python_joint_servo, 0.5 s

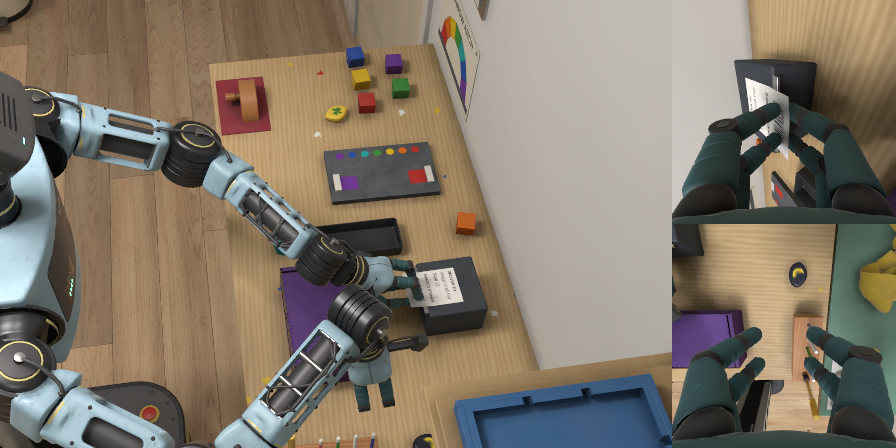R joints 74 39 -57 84 69 -104 127, 571 -237 208, 14 0 -99, -1 -100 0, 43, tips 18 -29 131, 19 30 131, -19 30 131, -19 -29 131. L joints 66 3 -81 57 19 -59 71, 694 1 80, 77 2 -64, -64 -1 -77, 1, tips 18 6 131, 19 -11 131, -19 -10 132, -19 7 131. Torso joints 669. Base. Camera 378 -852 1492, 12 58 -80, 99 -16 2
right.servo_j([1.286, 0.683, -0.990, 1.457, 1.201, -1.815, 2.218])
right.gripper.move(0.043)
right.move_thumb(0.018, -0.029, 0.131)
right.move_index(0.019, 0.030, 0.131)
right.move_middle(-0.019, 0.030, 0.131)
right.move_ring(-0.019, -0.029, 0.131)
left.servo_j([1.157, 0.059, -1.418, 1.003, 0.331, -1.034, 1.247])
left.gripper.move(0.001)
left.move_thumb(0.018, 0.006, 0.131)
left.move_index(0.019, -0.011, 0.131)
left.move_middle(-0.019, -0.010, 0.132)
left.move_ring(-0.019, 0.007, 0.131)
torso.move(0.669)
base.move(0.000, 0.000, 0.000)

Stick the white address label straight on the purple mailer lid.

right.servo_j([1.286, 0.684, -0.989, 1.462, 1.202, -1.817, 2.220])
right.move_thumb(0.018, -0.030, 0.131)
left.servo_j([1.169, 0.080, -1.408, 1.048, 0.345, -1.057, 1.232])
left.gripper.move(0.000)
left.move_thumb(0.018, -0.002, 0.127)
left.move_index(0.019, 0.002, 0.125)
left.move_middle(-0.019, 0.006, 0.125)
left.move_ring(-0.019, -0.004, 0.125)
